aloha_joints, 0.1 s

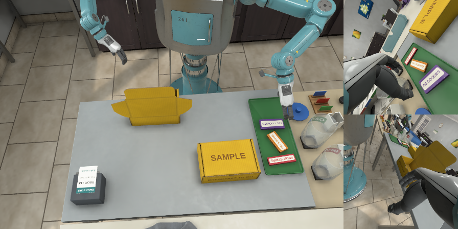R joints 110 108 -119 128 107 -55 -48, 289 -348 924, -8 5 -100, 50 87 0, 69, tips 15 5 125, 21 89 125, 4 89 125. L joints 59 83 -67 117 39 -67 56, 460 468 924, -5 26 -96, -97 -24 -1, 68, tips 15 -6 124, 21 -89 125, 4 -89 125. Torso joints 305. Base. Camera 1199 184 1950, -51 -16 -84, -22 98 -5
[1.034, 1.441, -1.165, 2.039, 0.675, -1.171, 0.969, 0.71, 0.015, -0.006, 0.124, 0.021, -0.089, 0.125, 0.004, -0.089, 0.125, 1.916, 1.878, -2.074, 2.240, 1.873, -0.951, -0.839, 0.72, 0.015, 0.005, 0.125, 0.021, 0.089, 0.125, 0.004, 0.089, 0.125, 0.305, 0.000, 0.000, 0.000]

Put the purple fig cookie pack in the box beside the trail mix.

[0.959, 1.403, -1.204, 1.984, 0.576, -1.097, 1.036, 0.72, 0.015, -0.005, 0.124, 0.021, -0.089, 0.125, 0.004, -0.089, 0.125, 1.916, 1.878, -2.074, 2.240, 1.873, -0.951, -0.838, 0.73, 0.015, 0.004, 0.125, 0.021, 0.089, 0.125, 0.004, 0.089, 0.125, 0.305, 0.000, 0.000, 0.000]
